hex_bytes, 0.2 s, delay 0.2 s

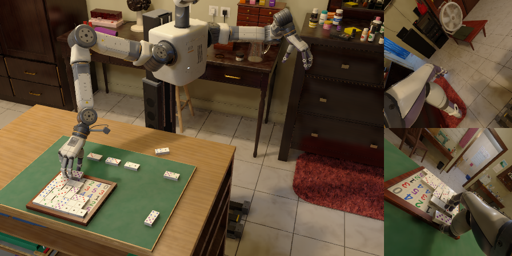R -446 942 1110, -11 97 -22, -32 -25 -91, 43, tips 15 18 125, 24 75 125, 7 76 126, -10 40 61, -22 40 55. L 506 703 1640, 0 100 0, -80 0 60, 96, tips 15 12 123, 21 -106 124, 4 -106 125, -13 -107 122, -28 -104 102. Base. Camera 1814, 1 55 84, 100 -2 0

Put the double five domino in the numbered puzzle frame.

8018168008008008009267F881A7F5800800800800800800800800800800800800800800800800800800000800800800800800800800800800800800800800800800800800800
